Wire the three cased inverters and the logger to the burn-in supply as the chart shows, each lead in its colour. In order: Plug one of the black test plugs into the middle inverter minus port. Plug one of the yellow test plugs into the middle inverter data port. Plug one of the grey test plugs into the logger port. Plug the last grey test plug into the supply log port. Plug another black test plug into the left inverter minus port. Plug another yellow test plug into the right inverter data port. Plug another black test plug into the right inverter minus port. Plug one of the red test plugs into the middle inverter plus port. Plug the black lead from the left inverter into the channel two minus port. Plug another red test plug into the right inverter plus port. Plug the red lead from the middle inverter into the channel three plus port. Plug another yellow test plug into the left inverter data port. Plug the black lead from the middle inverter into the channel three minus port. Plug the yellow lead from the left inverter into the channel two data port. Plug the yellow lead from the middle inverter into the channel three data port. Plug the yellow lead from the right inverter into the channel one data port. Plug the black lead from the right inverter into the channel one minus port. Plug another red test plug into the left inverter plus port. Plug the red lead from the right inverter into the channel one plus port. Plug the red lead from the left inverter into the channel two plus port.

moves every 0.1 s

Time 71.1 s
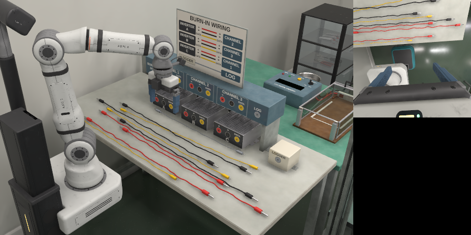C532 R487697583500600499573499431110e396631570

R500500500500500500460
R504504502500501500460
R511511504501504499460
R520518506502507499460
R526524508502511498460
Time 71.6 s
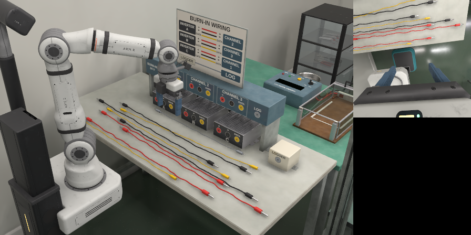C532 R492701584501600501569500427088e400631570

R530527510502515497460
R530528511503517496460
R531528510503518495460
R531529510502518495463
R531529510502518495500
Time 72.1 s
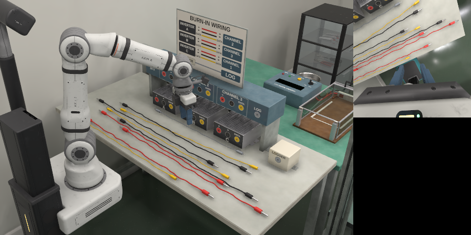C532 R510718590509599503540499408038e416631573

R531529510502519495500
R531528509502519495500
R532528509501518494500
R532528509501518494500
R531528510501519494500
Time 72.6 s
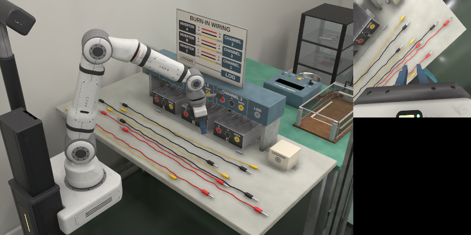C532 R527734596520598501506500400024e433634577

R531528509500519494500
R531528509500518494500
R531528508500518495500
R531529508499519495500
R531529508498519494500
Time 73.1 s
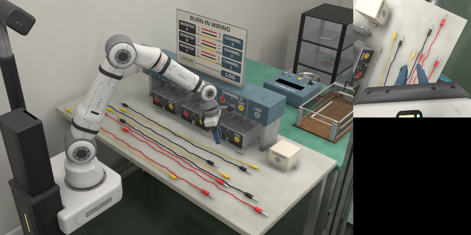C532 R542748600527596493474500403024e451641584

R530528509498518494500
R529528508498518495500
R530529507498518495500
R530530507497518495500
R529531507497518496500
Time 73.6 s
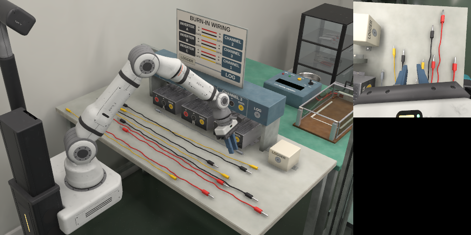C532 R560766604530592477440499420024e470655593

R527532508498515496500
R525533508498511497500
R520529506498506498500
R513522503
R505513501
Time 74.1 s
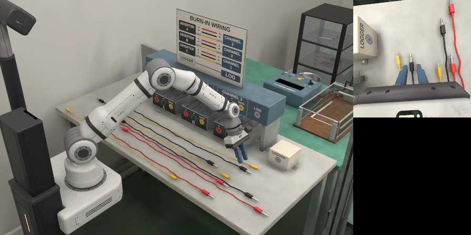C532 R571781608530591470429499429024e483671600

hold
hold
hold
hold
R502504499
R503509499
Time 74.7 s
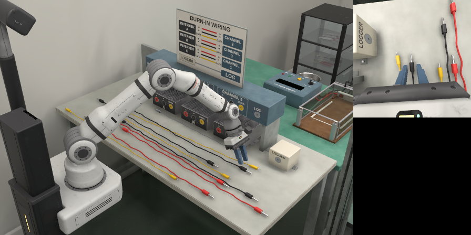C532 R571782608530591470430500429024e484673600

R502514499500499500500
R502515499
R501512499
R501507499
R499503499
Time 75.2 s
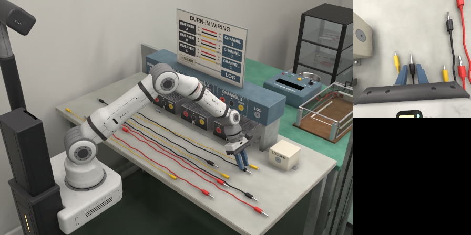C532 R572788607530591470430500428024e487676600

R500501500
R500500500
hold
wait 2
R500500500
R500502500
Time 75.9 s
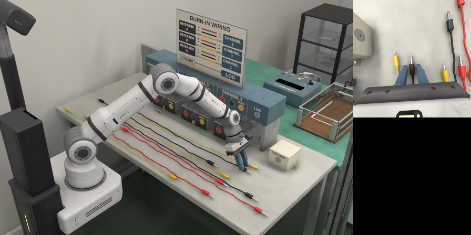C532 R572789607530591470430500428024e487677600

R500503500
R500503500
R500502500
R500502500
R500502500
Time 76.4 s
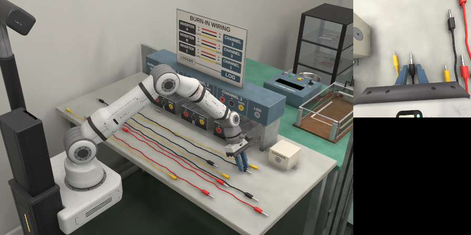C532 R572790607530591470430500428024e488678601

R500503500
R500503500
R500503500
R499502500
R499503500
R499504500
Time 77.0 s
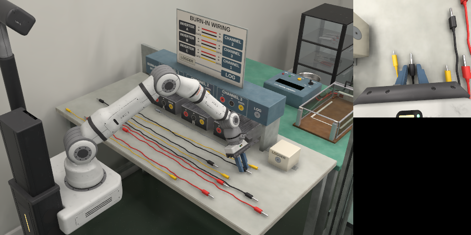C532 R572791607531590470430500428023e488678601

R500500500
hold
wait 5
R499500500500500500476
hold
hold
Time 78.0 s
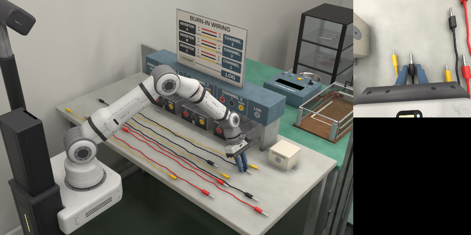C532 R572791607530591470430500428024e488678601

hold
hold
hold
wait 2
R497492503
R493482507500499500500
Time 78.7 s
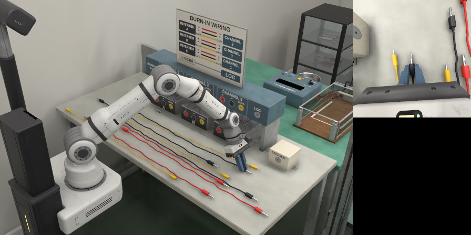C532 R572791607530591470430500428014e487677601

R489470512500495500500
R485464516500491500500
R484462519500486500500
R484464519500482500500
R483467520500481500500
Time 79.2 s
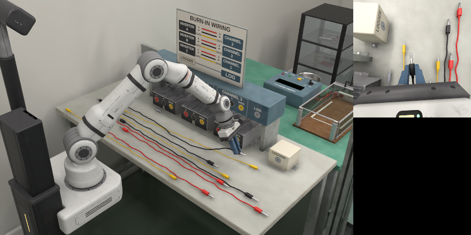C532 R565774615535590476444500417014e475663601

R481469521500481500500
R480470523500481500500
R479473525500481501500
R477477527500482501500
R475480529501482500500
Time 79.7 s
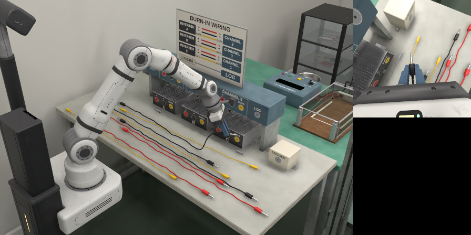C532 R554758628541590489477499403014e461651600

R473485530501481500500
R471490531500481500500
R471495532500481500500
R471499532500481500500
R470503531500481500500
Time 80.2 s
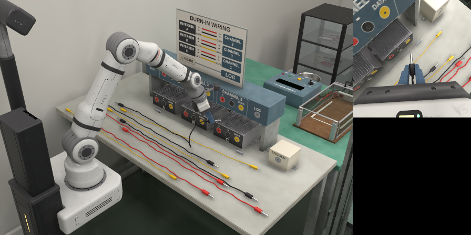C532 R537752647543590506516500401014e450645601

R470505532501481500500
R470506532501481500500
R471508531500481500500
R471511530500481500500
R471515530500481501500
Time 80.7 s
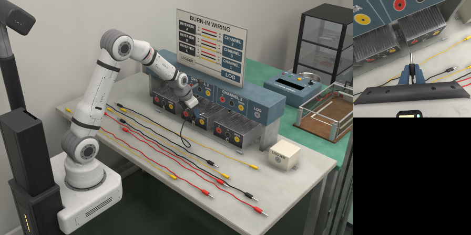C532 R521757664538590521550499413014e445644605

R471518530501482501500
R472522530501484500500
R474527532500488500500
R479532534500492500500
R493535530
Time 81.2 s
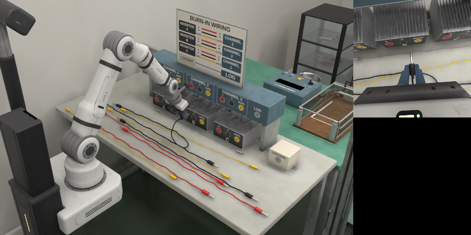C532 R507770681531590530570499429014e447650616

R505534522
R509527513
R506519506
R503509502
hold
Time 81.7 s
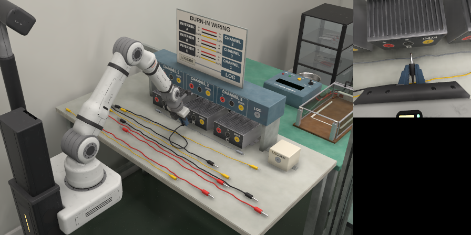C532 R510783688531590531571500430014e453659625

hold
hold
R500500500500499500500
R500500501
R503500506
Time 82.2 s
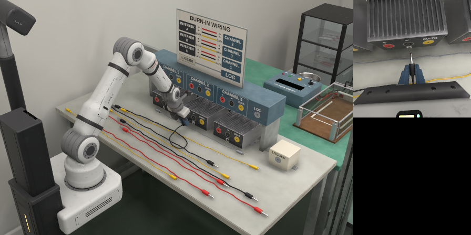C532 R510783688530590531572500430014e453659625

R505500511
R505500510
R505499506
R504500504
R504500504
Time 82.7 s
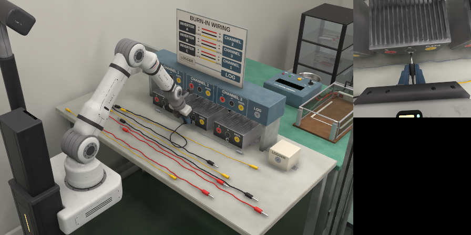C532 R513783692530590531572500430014e454661627

R503500504
R503499503
hold
hold
hold
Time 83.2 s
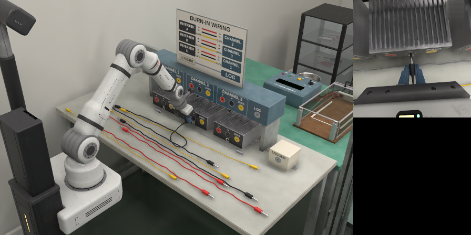C532 R514783694530590531572500430014e455662627

R502500502
R504500504
R506500505
R506499506
R507499507
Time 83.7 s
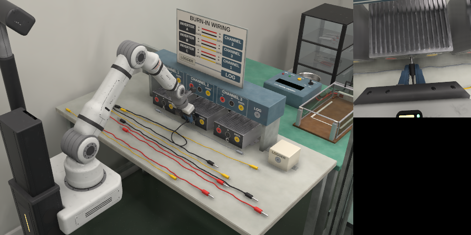C532 R515783696530590531572500430014e456664628

R509500509
R508500508
R509500509
R510500510
R507500507
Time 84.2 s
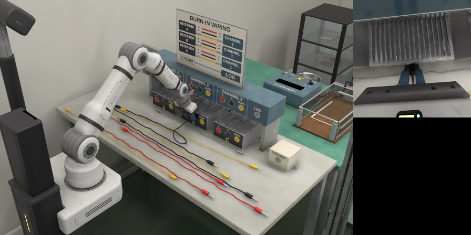C532 R518783699530591530572500430014e457666630

hold
hold
R502500502
R500500500
R499500499
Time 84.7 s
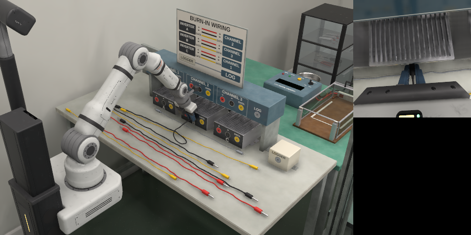C532 R519783699530590531572500430014e457666630

hold
hold
R499499499500500500511
hold
hold
R500500500
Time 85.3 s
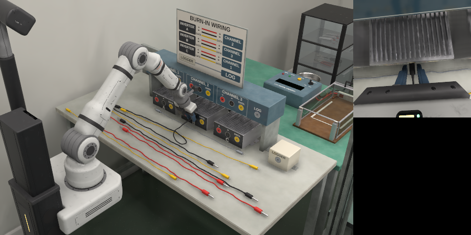C532 R518783698530590531572500430025e457666630

R500499500
R498492496
R497483491500501500500
R501476482500504500500
R508475474500507500500
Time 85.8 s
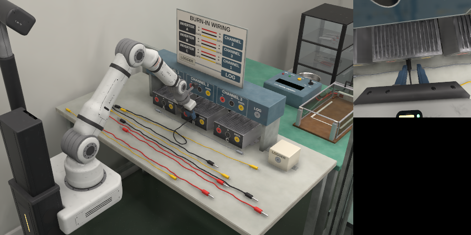C532 R518777694531590530570500428025e455661626

R516481469500511500500
R523490467500515500500
R527497467500517500500
R527501467500518501500
R527501467500518500500
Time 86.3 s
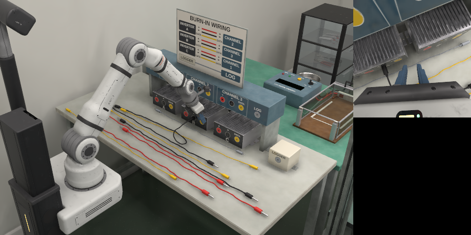C532 R531772675538590520544501410025e457657618

R528501467499518500500
R527501468499518500500
R527501468500518500500
R527501468500518500500
R527501467499518500500
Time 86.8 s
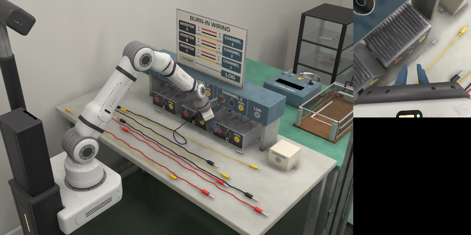C532 R546772657542590505512500401025e464659613

R527501468499518500500
R526501468500518500500
R526500467500518500500
R526501467500518500500
R526501468500518500500
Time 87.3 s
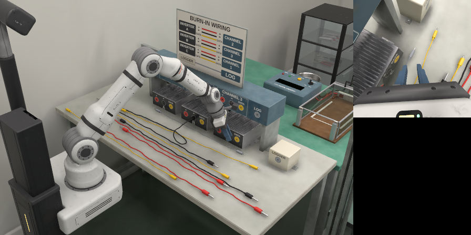C532 R561773639541591491478500403025e472663609

R526501468499518500500
R526502468499518500500
R526503468500517500500
R526504467500517500500
R526505467500516500500
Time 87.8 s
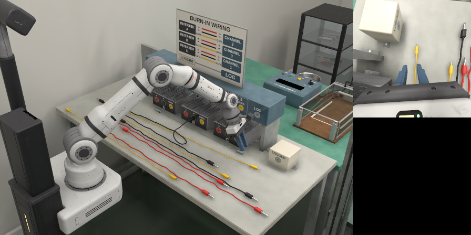C532 R574774623536591479449500414025e481671604

R525507470500513499500
R523509473500508499500
R517511480500504500500
R510511489
R504507495
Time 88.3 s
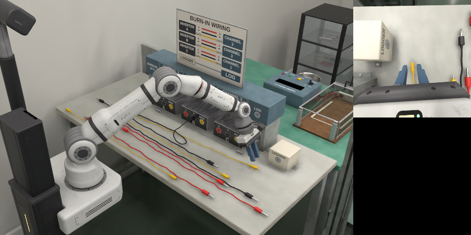C532 R584780611533591474438500422025e489680600

hold
hold
hold
R500505501
R500512501
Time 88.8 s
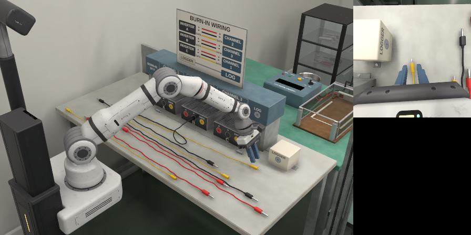C532 R584782611533591474438500422025e490680600

R500517501
R500518500
R500515500
R500512500
R500509500
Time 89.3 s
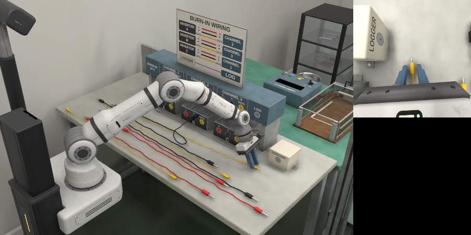C532 R585790611533591474438500422025e492685601

R500505500
R500503500
R499503500
hold
hold
R500501500500500500475
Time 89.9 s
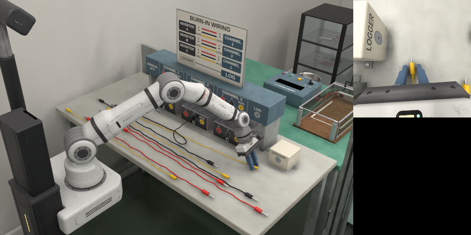C532 R585791611533591474438500421025e493686601

hold
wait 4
R500501500
hold
hold
R497493503
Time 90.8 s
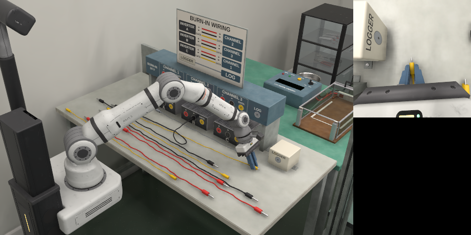C532 R584791611533591474438500422011e492686601

R493484507500499500500
R488473511500496500500
R485467514500492500500
R484465516500487500500
R484466517500483500500
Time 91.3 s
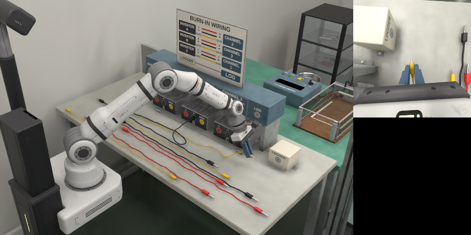C532 R579779616536591477445500416011e484674602

R483468518500482500500
R482470519500483500500
R480472520500483500500
R478474522500482500500
R476477523500482500500
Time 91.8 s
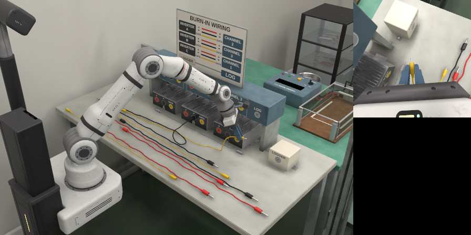C532 R568762628542590491480500402011e471659601

R475480525500482501500
R473485527500482500500
R472490527500482500500
R471495528500483500500
R470500528500483500500
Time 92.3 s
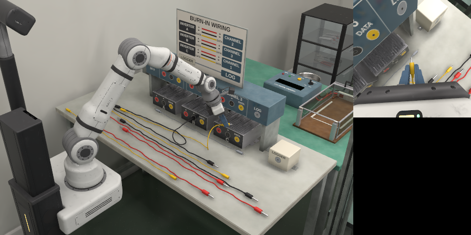C532 R553755643543590505513500401011e460651601

R470503528500482500500
R470503528501482500500
R470505528501482501500
R470508528500482501500
R471510528500482500500
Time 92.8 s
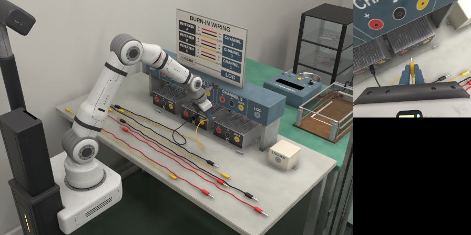C532 R538757657539590518543500410011e454648604

R471512527501482500500
R471516527501483500500
R472520528500485500500
R475526530500489500500
R481531530500493500500
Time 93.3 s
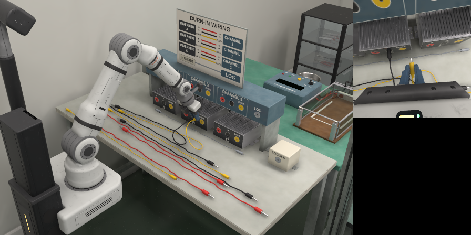C532 R522766672532590529568500427011e452651612

R495532526
R507530519
R509525511
R505518506
R502508502
